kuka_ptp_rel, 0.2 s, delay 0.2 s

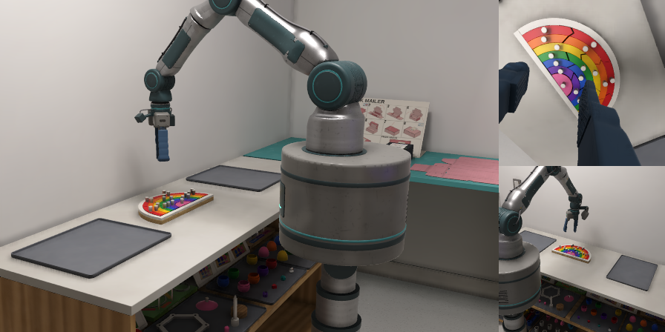R joints 26 50 87 0 43 132, 587 -276 945, -1 0 -100, 37 -93 -1, 60. Torso joints 289. Base. Camera 86 1472 1332, 11 -97 -23, -99 -12 2

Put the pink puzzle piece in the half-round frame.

END
